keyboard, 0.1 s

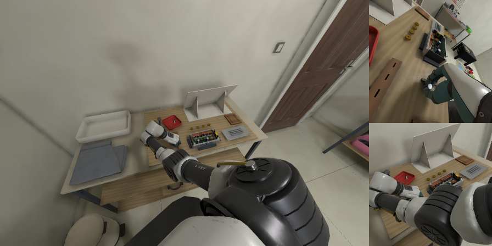R -74 720 498, 0 100 0, 100 0 6, 10, tips 15 35 124, 24 59 125, 6 60 124, -10 42 57, -21 41 52. Base. Head -39 45. Camera 760, 0 71 70, 100 0 0

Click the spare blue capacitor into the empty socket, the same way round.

> r2 x10 thumb 0 3 -2 index 0 -2 -1 middle 0 -2 -1
